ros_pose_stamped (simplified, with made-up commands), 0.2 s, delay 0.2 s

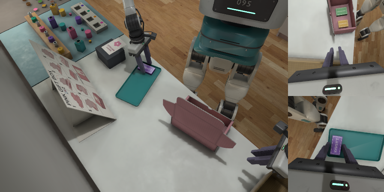R 242 -355 31, 3 21 -98, 99 -14 0, 55. L 583 185 157, -13 -32 -94, -96 27 4, 21. Base. Camera 932 -30 910, -49 -25 -84, -39 92 -5
right_pose: {position: {x: 0.2420, y: -0.3548, z: 0.0315}, orientation: {x: -0.750, y: -0.653, z: -0.081, w: 0.068}}
right_gripper: {position: 0.0551}
left_pose: {position: {x: 0.5835, y: 0.1850, z: 0.1568}, orientation: {x: 0.597, y: -0.783, z: 0.090, w: 0.151}}
left_gripper: {position: 0.0207}
base: {forward: 0.0000, left: 0.0000, turn_left: 0.000}

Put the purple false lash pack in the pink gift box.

right_pose: {position: {x: 0.2416, y: -0.3546, z: 0.0246}, orientation: {x: -0.750, y: -0.653, z: -0.080, w: 0.069}}
right_gripper: {position: 0.0520}
left_pose: {position: {x: 0.5834, y: 0.1850, z: 0.1568}, orientation: {x: 0.597, y: -0.783, z: 0.090, w: 0.151}}
base: {forward: -0.0001, left: 0.0000, turn_left: 0.000}
